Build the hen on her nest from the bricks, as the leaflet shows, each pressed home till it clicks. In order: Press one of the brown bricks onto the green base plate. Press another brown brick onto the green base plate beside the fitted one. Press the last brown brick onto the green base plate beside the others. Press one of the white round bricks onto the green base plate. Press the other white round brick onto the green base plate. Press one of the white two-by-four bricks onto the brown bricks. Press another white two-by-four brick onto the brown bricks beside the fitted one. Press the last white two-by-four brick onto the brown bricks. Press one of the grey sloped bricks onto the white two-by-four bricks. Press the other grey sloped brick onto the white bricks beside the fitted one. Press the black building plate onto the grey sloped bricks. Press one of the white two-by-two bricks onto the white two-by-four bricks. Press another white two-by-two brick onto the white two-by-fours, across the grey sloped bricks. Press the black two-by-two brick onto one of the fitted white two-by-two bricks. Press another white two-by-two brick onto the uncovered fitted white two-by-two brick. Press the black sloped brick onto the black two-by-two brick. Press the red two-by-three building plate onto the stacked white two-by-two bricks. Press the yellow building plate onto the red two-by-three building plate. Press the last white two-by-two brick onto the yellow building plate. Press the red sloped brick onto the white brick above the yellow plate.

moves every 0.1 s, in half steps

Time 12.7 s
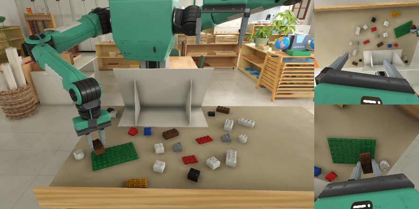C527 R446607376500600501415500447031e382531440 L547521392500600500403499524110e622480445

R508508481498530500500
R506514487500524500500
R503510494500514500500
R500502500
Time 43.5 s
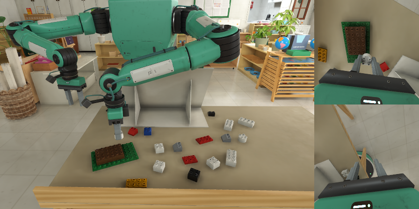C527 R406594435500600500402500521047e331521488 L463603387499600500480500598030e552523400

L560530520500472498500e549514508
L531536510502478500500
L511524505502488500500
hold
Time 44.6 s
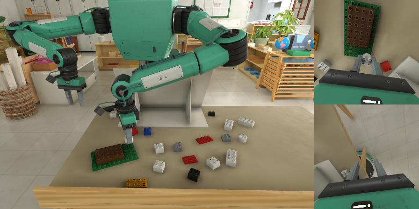C527 R406594435500600500402500521047e331521488 L471610389500600500464500593030e559526402

L502518500
L502510500
L502506502
L502506502
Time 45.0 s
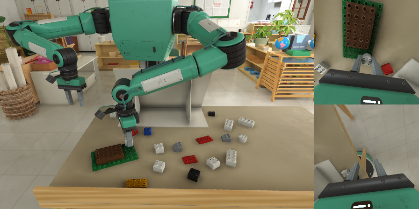C527 R406594435500600500402500521047e331521488 L471613389500600500463501593030e559528402

L502506500
L502504500
L502510502
L502516502
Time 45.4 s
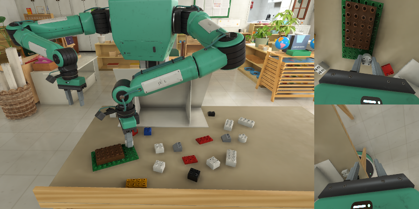C527 R406594435500600500402500521047e331521488 L471614389500600499463501593030e559529402

L502520502
L502522502
L502524502
hold
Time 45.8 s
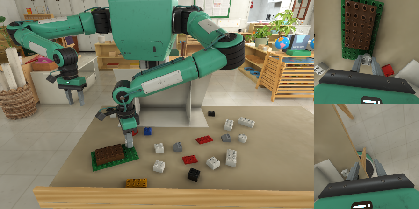C527 R406594435500600500402500521047e332521488 L471615389500600499463501593030e558529402

hold
L502512502
L502502502500500500511
L502500502
L502498502
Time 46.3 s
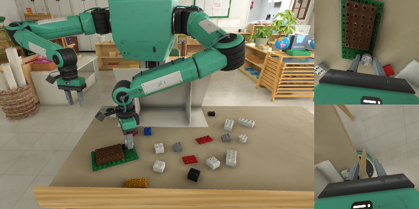C527 R406594435500600500402500521047e331521488 L471615389500600500463501593041e559529402

hold
L502492502
L506472501
L514452502
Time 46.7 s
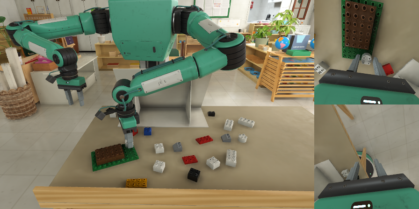C527 R406594435500600500402500521047e331521488 L472613389500600499463501593041e559528402

L542446503500502500500e544468504
L572456507502502500505e569466511
L592472508500502500500e584472519
L601486511500504500500
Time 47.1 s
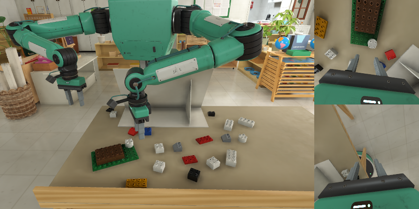C527 R406594435500600500402500521047e331521488 L482604390500600500464500593046e573521404

L603494511
L602500509
L604502509500502500500
L605500511e582484549
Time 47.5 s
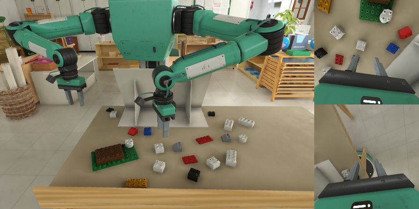C527 R406594435500600500402500521047e331521488 L505603392500600499466501594046e594519414

L603500511500502500500e576486552
L600500509500504500500e577490558
L602500509e571492562
L602500509500502498500
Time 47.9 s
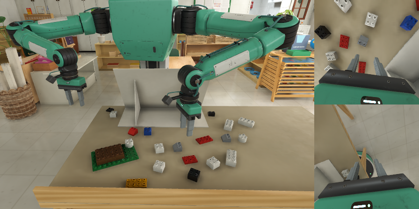C527 R406594435500600500402500521047e331521488 L530603394499600499468500595046e612516427

L602500509
L604500509500502500500
L601500511500502500500
L603502511500502500500
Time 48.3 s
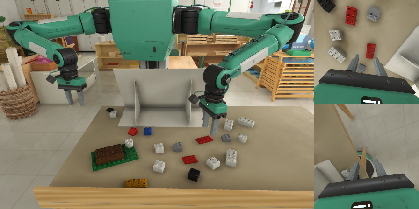C527 R406594435500600500402500521047e331521488 L553604396500600500470500595046e626515444

L602502509500502498500
L598500509500502498500
L592502508500502500500
L586506507500502500500
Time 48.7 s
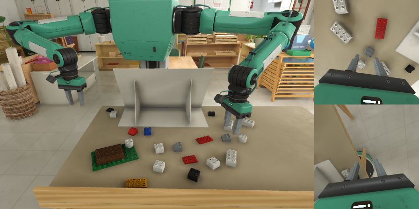C527 R406594435500600500402500521047e331521488 L573604397500600500471500596046e635513460

L568510507
L548512506500502498500
L524506503
L506500501
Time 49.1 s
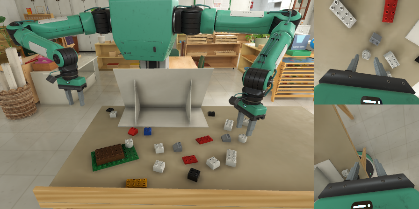C527 R406594435500600500402500521047e331521488 L586607398500600500473500596046e637512466

hold
hold
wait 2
L496498501
hold
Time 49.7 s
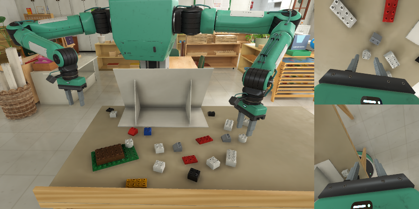C527 R406594435500600500402500521047e332521488 L586607398500600500473500596046e637512466

hold
hold
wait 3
L501512504498516500500
L503528504498530500500
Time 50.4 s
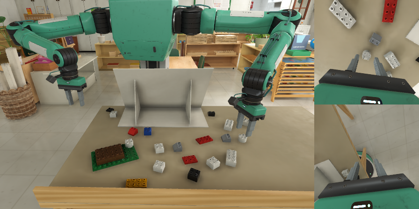C527 R406594435500600500402500521047e331521488 L586608398500600500477500597046e637512465

L504534502500522500500
L500530502
L500522502
L500514502
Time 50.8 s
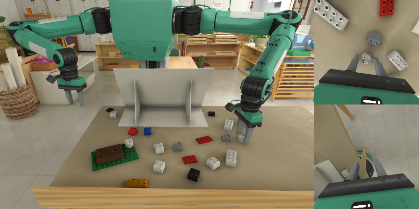C527 R406594435500600500402500521047e331521488 L587615398500600500487500599046e636514463

hold
hold
L500498502500500500471
hold
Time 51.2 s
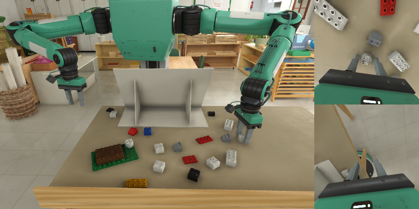C527 R406594435500600500402500521047e331521488 L587616398500600500487500599043e636514463

hold
hold
hold
hold
L492470501
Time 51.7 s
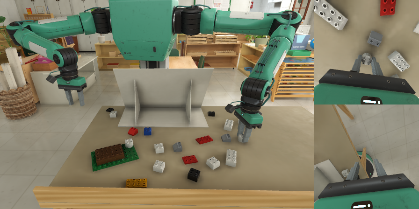C527 R406594435500600500402500521047e331521488 L587616399500600500487500599030e636514463

L478446497500498500500
L449446491500496500500
L417460483500494500500e479498447
L398476479500494500500e466500423
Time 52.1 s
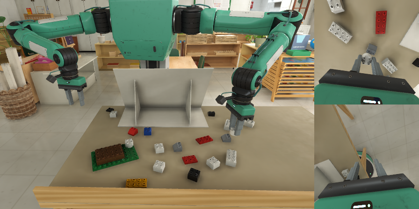C527 R406594435500600500402500521047e332520488 L573605395500600500483500599030e634513458

L394490478500494500500e458502416
L394496480500494500500
L392498480500494502500
L394500480500494502500
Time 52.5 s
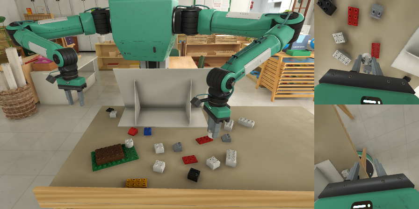C527 R406594435500600500402500521047e331521488 L550605390500600500479500598030e624514440

L392500478500494500500
L392498476500494500500
L394498478500494500500e419510425
L396500479498494500500e416508431
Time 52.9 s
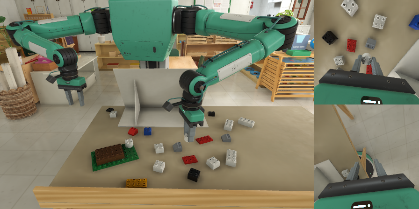C527 R406594435500600500402500521047e331521488 L526605385500600500474500597030e608517423

L394500478498494502500e411512436
L392500478500494502500e411512442
L392498478500494500500e402512445
L392498478498494500500e403516453
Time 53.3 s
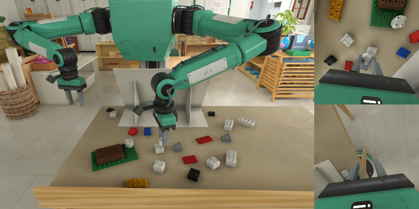C527 R406594435500600500402500521047e331521488 L502605380500600500470500595030e588519410

L396500479498494500500e400514459
L400504479500494502500e405516468
L408506480500494502500e409516474
L433514485
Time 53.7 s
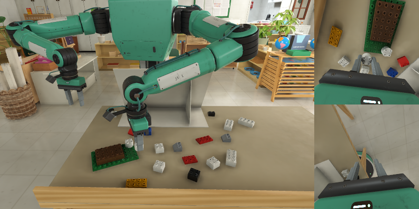C527 R406594435500600500402500521047e331521488 L481607375500600500465500594030e568522403

L457520492498496500500
L480512497
hold
L502498500
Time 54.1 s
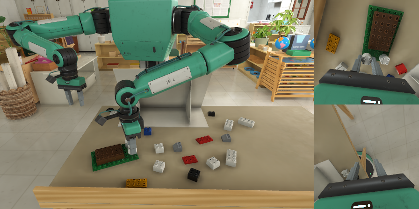C527 R406594435500600500402500521047e331521488 L477609374500600500464501593030e561525402

hold
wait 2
L504498502
L504498501
L504498501
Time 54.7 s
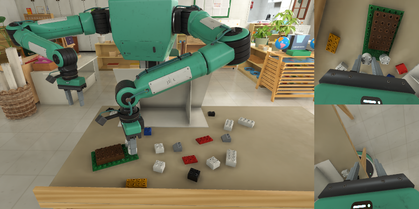C527 R406594435500600500402500521047e331521488 L477610374500600500464501593030e561525402

hold
hold
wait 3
L502508502
L502516502500498502500
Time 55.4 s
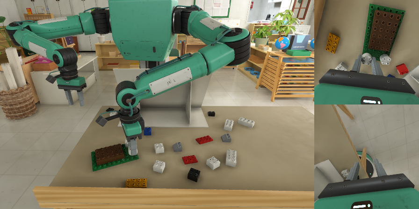C527 R406594435500600500402500521047e331521488 L477611374500600500464500593030e562525402

L502516502
L502508500
L502506502
L502506502
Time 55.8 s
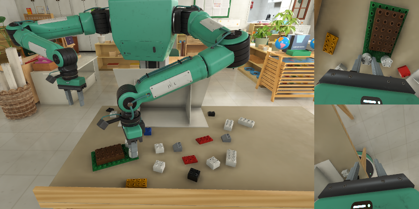C527 R406594435500600500402500521047e331521488 L478613374500600500463500593030e562527402

L500504502
L500506502
L502512502
L502516502
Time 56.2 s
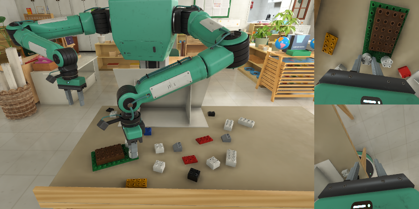C527 R406594435500600500402500521047e331521488 L478614374500600499463501593030e561527402

L502522502
L502524502
hold
L502526502
hold
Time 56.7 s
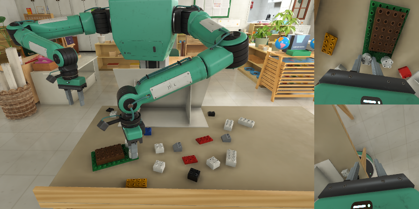C527 R406594435500600500402500521047e332521488 L478614374499600499463500593030e561528402

hold
L502512502
L502502502500500498511
L502500502
L502498502500500500500
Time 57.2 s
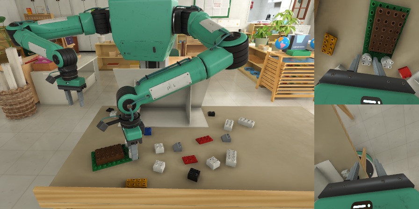C527 R406594435500600500402500521047e331521488 L477615374500600500463500593041e561528402

hold
L502492502
L506472501500502500500e506480499
L516448500500506500500e518466498
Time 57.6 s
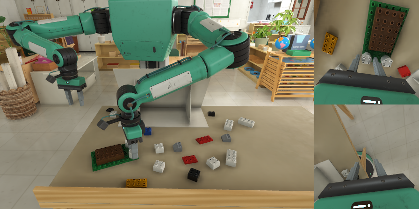C527 R406594435500600500402500521047e331521488 L478612374500600500464500593041e562526402

L546444500500514500500e548468506
L581456498500522500537e575472516
L603474497500524500500e586476523
L609490496500524500500
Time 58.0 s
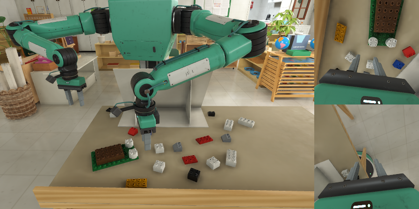C527 R406594435500600500402500521047e331521488 L490603374500600499475500597041e577519405

L609498496500524500500
L609500496500524500500
L611500496500524500500
L609502498500524498500e571490543
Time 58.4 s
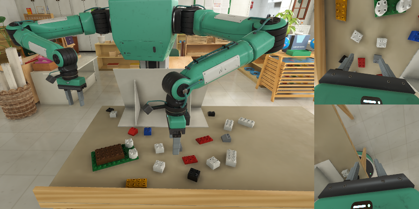C527 R406594435500600500402500521047e331521488 L517603372499600499496500600078e596518415

L607502498500522498500e563486542
L605500495500522500500e561492546
L609500496500524500500e560494550
L609502498500524500500e554494549
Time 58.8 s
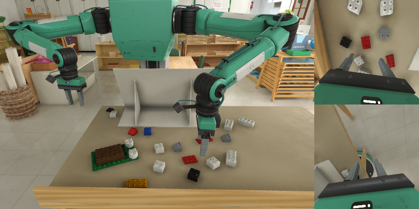C527 R406594435500600500402500521047e331521488 L538603371499600500511500599078e611515426

L603504497500524500500e545494544
L593506496500524498500e539498541
L573510497500522498500e526500530
L553512499500520500500
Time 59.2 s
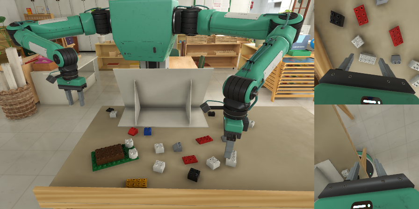C527 R406594435500600500402500521047e331521488 L560605371500600500529500596078e620515435

L526506499500512500500
hold
L500498502
hold
hold
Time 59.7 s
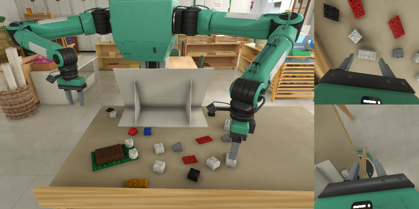C527 R406594435500600500402500521047e331521488 L565606370500600500536500593078e621515436

hold
L498498502
hold
L498498502
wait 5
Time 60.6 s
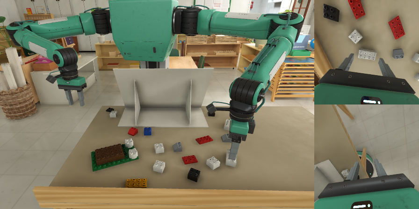C527 R406594435500600500402500521047e331521488 L565606370500600500536500593078e621515436

L501514504
L501532506
L501536506
L499530504
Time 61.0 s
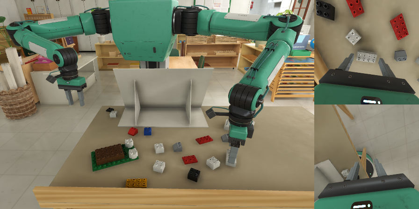C527 R406594435500600500402500521047e331521488 L565611371500600500536500593078e620517435

L500522502
L500514502
hold
hold
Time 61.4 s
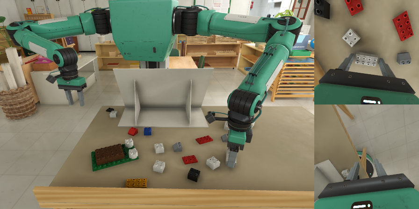C527 R406594435500600500402500521047e331521488 L565616371500600500536500593078e619518435

L500498502498500500471
hold
L500498502
hold
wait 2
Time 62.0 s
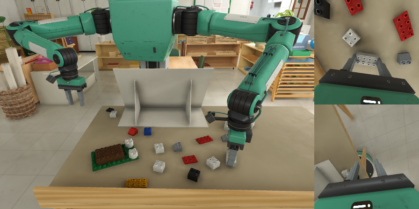C527 R406594435500600500402500521047e331521488 L565616371500600500536500593062e619518435

L496470501500504500500
L490440503500510500500
L469424504500516500500
L443426507500518500500e484476480
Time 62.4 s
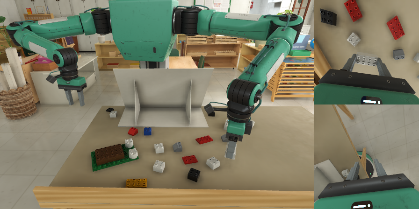C527 R406594435500600500402500521047e331521488 L563608371500600500540501592062e620516436

L416446507500520498500
L398470509500522500500
L390488512500522500500
L392498512500520500500
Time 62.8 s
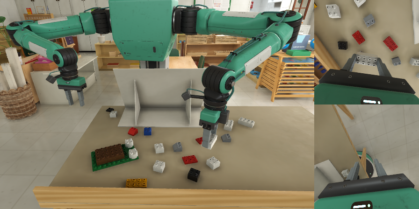C527 R406594435500600500402500521047e331521488 L541598373500600500556500583062e612514427

L392502512500520500500e429506440
L392502510500522502500e425500442
L390502510500522502500
L390502512500522500500
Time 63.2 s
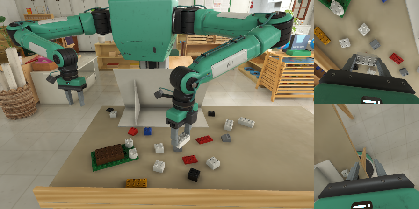C527 R406594435500600500402500521047e331521488 L517599375500600500568500573062e597515415

L390500512500522500500
L390504512500522500500
L390504510500520502500e408506462
L392502508498520502500
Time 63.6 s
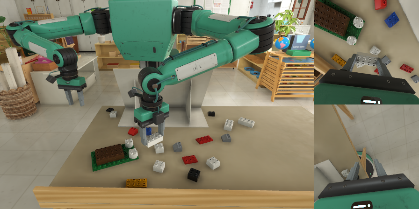C527 R406594435500600500402500521047e331521488 L496600377500600501578500562062e577517405

L392500510498522500500
L394504511500522500500
L398506511500520502500
L408508510500520502500e410514491
